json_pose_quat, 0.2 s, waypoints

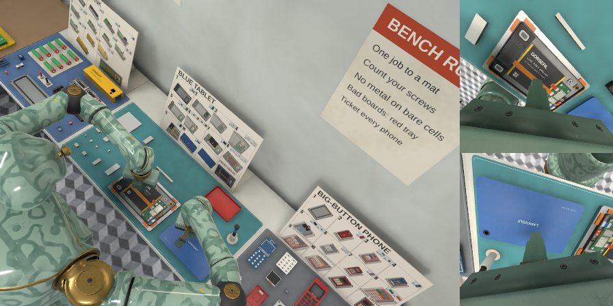R 418 -240 52, 0 0 -100, -46 89 0, 0. L 407 3 64, 0 1 -100, 50 -87 -2, 0. Base. Camera 57 -499 1282, 48 27 -84, 68 -72 15
{"right": {"position": [0.418, -0.240, 0.052], "rotation": [0.003, -0.234, 0.972, 0.001], "gripper": 0.000}, "left": {"position": [0.407, 0.003, 0.064], "rotation": [0.008, -0.966, -0.258, 0.001], "gripper": 0.000}, "base": [0.000, 0.000, 0.000]}

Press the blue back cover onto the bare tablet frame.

{"right": {"position": [0.413, -0.297, 0.053], "rotation": [0.002, -0.135, 0.991, 0.001]}, "left": {"position": [0.407, -0.052, 0.058], "rotation": [0.002, -0.988, -0.151, -0.001]}}
